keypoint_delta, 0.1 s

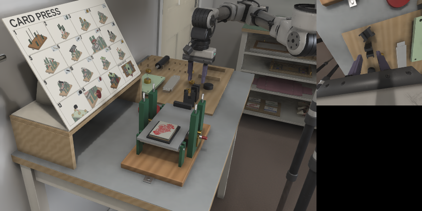R 161 448 1033, 0 100 0, -92 0 40, 41. Base. Camera 550, 2 48 88, 100 -4 0

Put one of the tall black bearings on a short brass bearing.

R500505500 B500500500
